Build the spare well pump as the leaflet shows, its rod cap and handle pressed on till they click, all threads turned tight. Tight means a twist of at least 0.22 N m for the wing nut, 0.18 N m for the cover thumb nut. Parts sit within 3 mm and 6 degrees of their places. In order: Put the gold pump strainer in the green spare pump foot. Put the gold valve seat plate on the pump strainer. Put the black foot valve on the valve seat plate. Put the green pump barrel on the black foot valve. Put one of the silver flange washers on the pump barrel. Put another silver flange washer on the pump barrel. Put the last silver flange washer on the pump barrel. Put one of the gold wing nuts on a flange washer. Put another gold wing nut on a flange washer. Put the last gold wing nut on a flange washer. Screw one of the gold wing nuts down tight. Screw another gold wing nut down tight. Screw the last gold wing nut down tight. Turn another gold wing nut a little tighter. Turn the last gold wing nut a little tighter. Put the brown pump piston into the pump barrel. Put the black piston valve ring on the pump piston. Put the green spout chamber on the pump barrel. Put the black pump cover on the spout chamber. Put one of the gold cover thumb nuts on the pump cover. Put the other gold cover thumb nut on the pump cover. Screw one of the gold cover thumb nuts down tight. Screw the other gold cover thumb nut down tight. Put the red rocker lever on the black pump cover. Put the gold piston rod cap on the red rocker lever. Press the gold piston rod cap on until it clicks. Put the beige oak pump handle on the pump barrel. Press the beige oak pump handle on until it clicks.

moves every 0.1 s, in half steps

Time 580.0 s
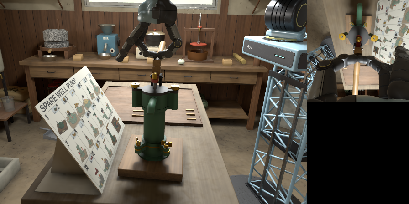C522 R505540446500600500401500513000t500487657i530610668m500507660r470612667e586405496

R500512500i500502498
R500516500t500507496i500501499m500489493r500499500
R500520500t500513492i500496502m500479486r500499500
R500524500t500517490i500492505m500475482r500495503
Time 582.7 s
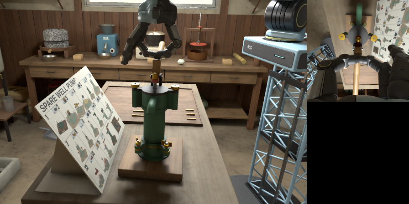C522 R505539446500600500401500513000t500489656i530594676m500505659r470595676e586405495

R502478500t500515490m500475482
R502484500
R500492500
hold
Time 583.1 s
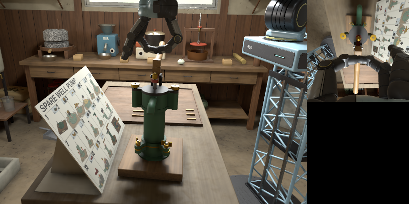C522 R505536446500600500401500513000t500489656i530594676m500505658r470595676e588404496

hold
R500498500t500514491i500498501m500476483r500497501
Rt500510493i500491503m500482487r500492503
Rt500506495m500487491r500491503
Rt500502497i500491503m500493495r500491503
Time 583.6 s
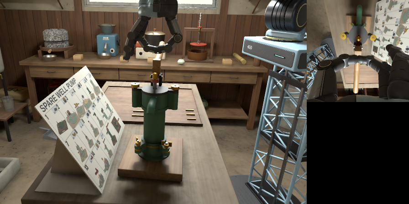C522 R505535446500600500401500513000t500488656i530588679m500505658r470588679e588404496

Rt500499500i500492503m500499499r500491503
Rt500497500i500503499m500502500r500503499
Ri500511496m500502500r500511496
R500500502t500494501i500516493m500507501r500517493
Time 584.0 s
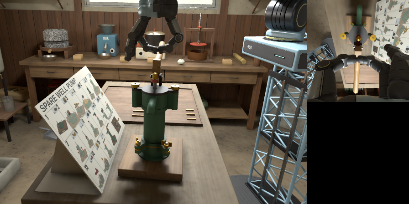C522 R505535446500600500401500513000t500486656i530585680m500507659r470585680e588404496

R498502502t500488501i500526487m500516502r500526487
R498504502t500485501i500530482m500520501r500529482
Rt500488501i500522486r500522485
R500506500i500513490r500513490
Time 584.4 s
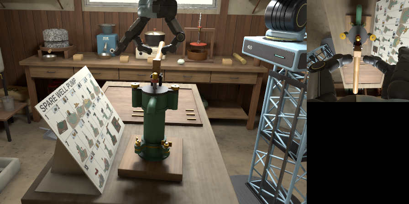C522 R505536446500600500401500513030t500472657i530620661m500526660r470619662e588404496

R500510500t500497500m500502500
R500512500
R500512502t500501500
R500512502m500499500
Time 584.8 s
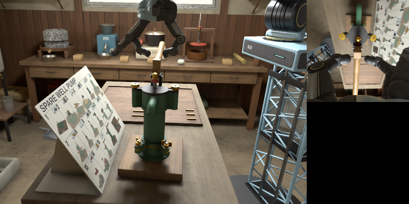C522 R505538446500600500401500513035t500469657i530624658m500528660r470625657e587405496

R500512500
R500510500
R502508500m500499500
hold
